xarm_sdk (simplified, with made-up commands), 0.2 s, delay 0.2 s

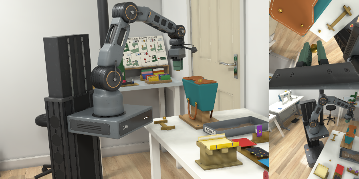R 209 426 280, 1 1 -100, 8 -100 -1, 17. Base. Camera 1114 -1377 543, -54 82 -18, 84 54 -6
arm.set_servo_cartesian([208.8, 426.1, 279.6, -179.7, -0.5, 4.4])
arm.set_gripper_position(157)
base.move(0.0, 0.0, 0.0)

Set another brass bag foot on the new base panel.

arm.set_servo_cartesian([248.4, 452.9, 274.7, -180.1, -0.6, 45.4])
arm.set_gripper_position(0)
base.move(0.1, 0.0, 0.0)
